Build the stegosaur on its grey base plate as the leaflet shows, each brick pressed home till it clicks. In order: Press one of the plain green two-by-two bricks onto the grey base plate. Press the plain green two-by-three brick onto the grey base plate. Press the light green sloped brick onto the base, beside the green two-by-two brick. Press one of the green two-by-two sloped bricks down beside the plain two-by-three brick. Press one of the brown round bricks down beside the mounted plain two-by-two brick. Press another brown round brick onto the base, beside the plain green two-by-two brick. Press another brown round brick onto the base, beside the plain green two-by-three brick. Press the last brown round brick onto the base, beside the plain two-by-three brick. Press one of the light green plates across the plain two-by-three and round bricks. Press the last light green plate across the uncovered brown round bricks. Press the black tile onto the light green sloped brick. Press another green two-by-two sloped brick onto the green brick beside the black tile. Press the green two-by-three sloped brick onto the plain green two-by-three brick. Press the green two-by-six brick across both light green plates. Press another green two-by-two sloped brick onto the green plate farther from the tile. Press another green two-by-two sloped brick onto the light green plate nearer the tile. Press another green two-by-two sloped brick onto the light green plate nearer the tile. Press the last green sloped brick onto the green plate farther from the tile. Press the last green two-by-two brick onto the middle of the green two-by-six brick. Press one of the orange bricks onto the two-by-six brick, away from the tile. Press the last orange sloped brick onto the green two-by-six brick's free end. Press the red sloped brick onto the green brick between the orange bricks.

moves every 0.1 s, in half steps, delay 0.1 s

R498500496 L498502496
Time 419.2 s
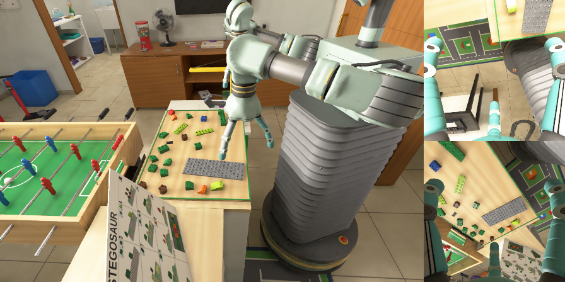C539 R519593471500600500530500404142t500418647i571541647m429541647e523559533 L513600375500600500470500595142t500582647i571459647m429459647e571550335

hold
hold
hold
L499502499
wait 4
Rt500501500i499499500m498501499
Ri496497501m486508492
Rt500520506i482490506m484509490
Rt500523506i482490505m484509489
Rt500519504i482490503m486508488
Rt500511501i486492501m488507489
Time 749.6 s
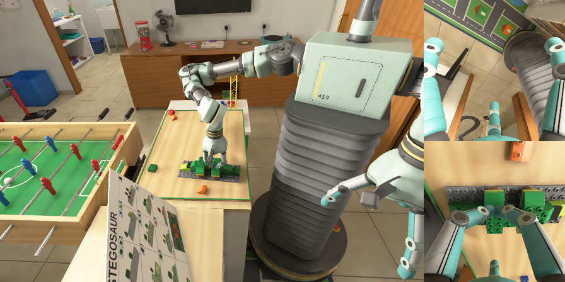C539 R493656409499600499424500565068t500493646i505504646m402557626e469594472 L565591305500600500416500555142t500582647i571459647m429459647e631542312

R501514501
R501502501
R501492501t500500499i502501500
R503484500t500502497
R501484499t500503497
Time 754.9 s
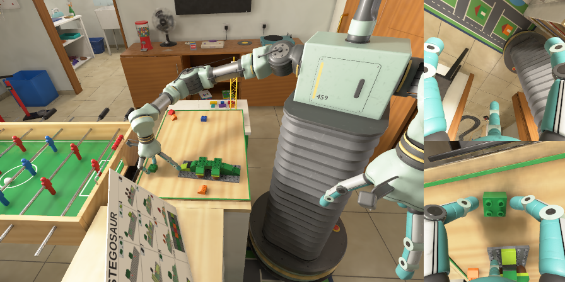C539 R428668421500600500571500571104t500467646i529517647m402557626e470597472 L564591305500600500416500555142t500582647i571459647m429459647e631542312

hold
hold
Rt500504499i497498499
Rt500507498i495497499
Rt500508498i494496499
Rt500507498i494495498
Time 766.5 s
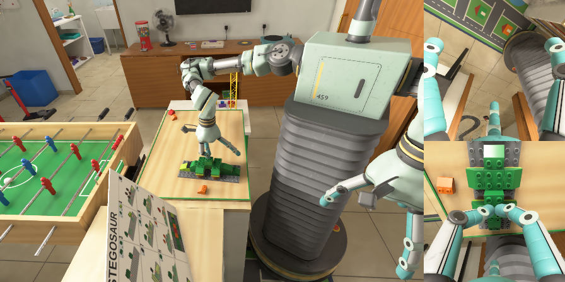C539 R487650416500600500564500576071t500492646i508505647m402557626e471590482 L564591305500600500416500555142t500582647i571459647m429459647e631542312

R497526497
R499530499
R503538500t500499501i499498499
R501532499
Rt500499501i501499503
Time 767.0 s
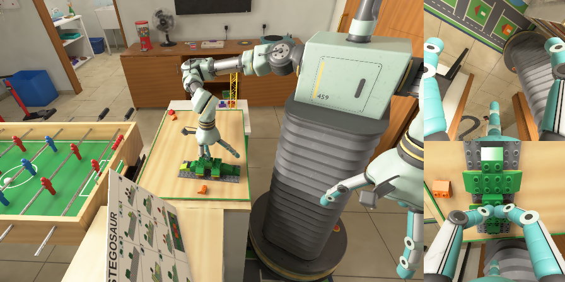C539 R487652417499600500565500576069t500493646i506503644m402557626e471591482 L564591305500600500416500555142t500582647i571459647m429459647e631542312

Ri499499502
Ri497499502
R501524493i496499501
R501516493i495499501
R500508492i494499501
R500498489i495500501
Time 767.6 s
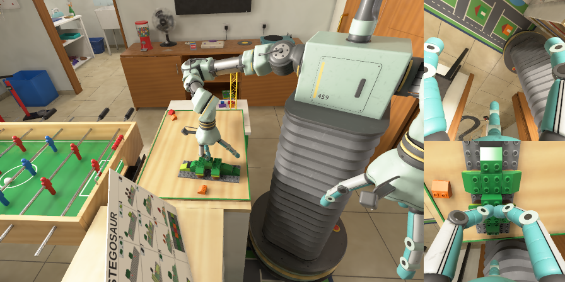C539 R487652417499600501564500576068t500492646i505502645m402557626e471591482 L564591305500600500416500555142t500582647i571459647m429459647e631542312

R501488490i497502502
R501480490i499502501
R503482494i501501500
R501488499i502499499
Ri502499499
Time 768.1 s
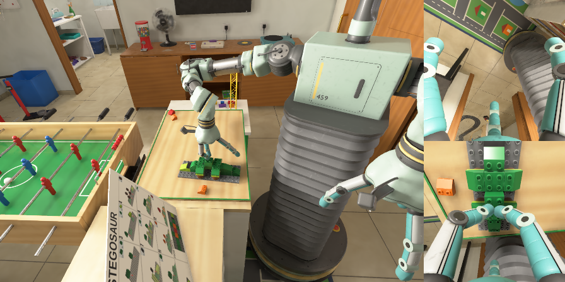C539 R487649416500600501564499577070t500491647i505505648m402557626e471590481 L564591305500600500416500554142t500582647i571459647m429459647e631542312

hold
hold
hold
R500502494
Rt500490499i508503500
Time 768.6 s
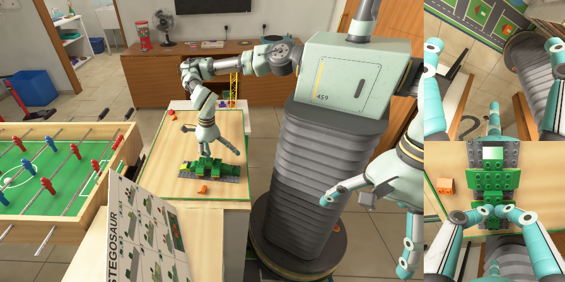C539 R487648416500600501564499577071t500491647i506505647m402557626e471590482 L564591305500600500416500555142t500582647i571459647m429459647e631542312

Rt500491498
Rt500490498i508504499
Rt500486500i507504499
Rt500484501i508505499
Ri509506500
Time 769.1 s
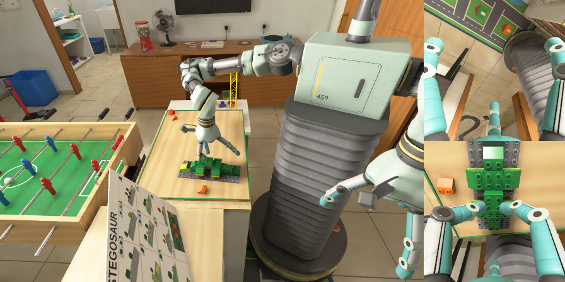C539 R487648416500600501564500577092t500472646i518510646m402557626e471590481 L564591305500600500416500555142t500582647i571459647m429459647e631542312

Ri511506501
Ri509505501
hold
hold
R489504517500496500500
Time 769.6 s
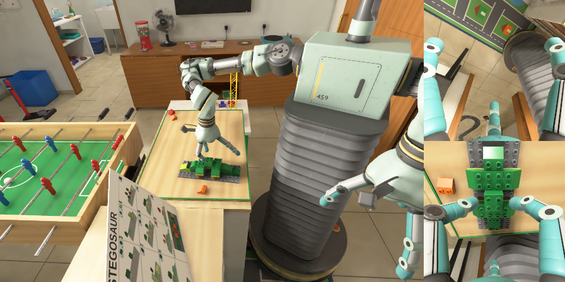C539 R487648416500600501564500577104t500466646i528516647m402557626e471590481 L564591305500600500416500555142t500582647i571459647m429459647e631542312

R479508543500492500500
R467510570500486500500
R459512587500484500500
R452512603500480500500
R447514612500478500500
